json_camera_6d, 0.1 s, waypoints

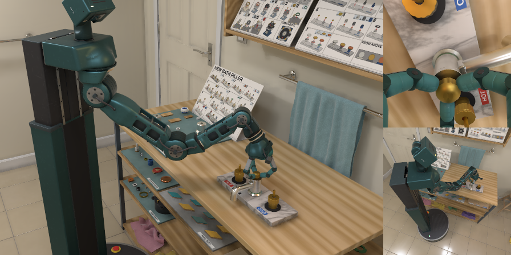R 243 183 1507, -1 91 42, -95 -14 28, 24, tips 0 -20 136, 18 11 137, -17 10 136. Base. Camera 899, 1 -91 -42
{"arm": {"position": [0.243, 0.183, 1.507], "rotation": [-0.313, 0.396, -0.863, -0.950, -0.143, 0.278], "gripper": 0.024, "thumb": [0.000, -0.020, 0.136], "index": [0.018, 0.011, 0.137], "middle": [-0.017, 0.010, 0.136]}, "base": [0.000, 0.000, 0.000]}

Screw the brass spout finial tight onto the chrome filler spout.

{"arm": {"position": [0.243, 0.183, 1.508], "rotation": [-0.690, 0.301, -0.658, -0.723, -0.304, 0.620], "gripper": 0.007, "thumb": [0.000, -0.011, 0.129], "index": [0.005, 0.003, 0.126], "middle": [-0.004, 0.002, 0.125]}, "base": [0.000, 0.000, 0.000]}
